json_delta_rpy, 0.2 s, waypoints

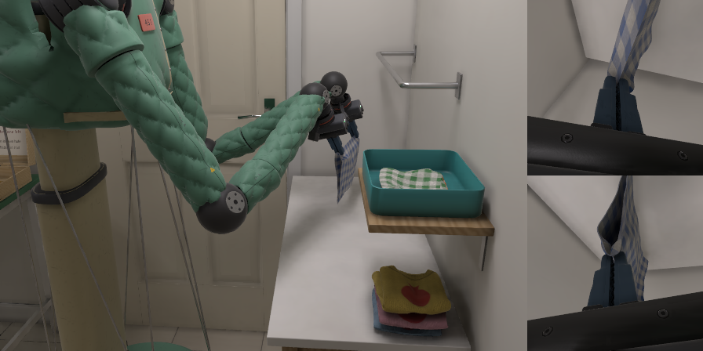R 656 198 996, 38 32 -87, -91 28 -30, 2. L 716 394 996, 37 32 -87, -92 27 -29, 2. Base. Camera 585 -1347 1477, -10 93 -34, 99 10 -2

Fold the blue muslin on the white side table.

{"right": {"position": {"x": -6.9, "y": -30.9, "z": 0.0}, "rotation": {"roll": -1.1, "pitch": -2.2, "yaw": -6.0}, "grip": 0.01}, "left": {"position": {"x": 14.0, "y": -38.8, "z": 0.0}, "rotation": {"roll": -0.6, "pitch": -2.4, "yaw": -6.0}, "grip": 0.01}, "base": {"forward": 0.0, "left": 0.1, "turn_left": 0.0}}
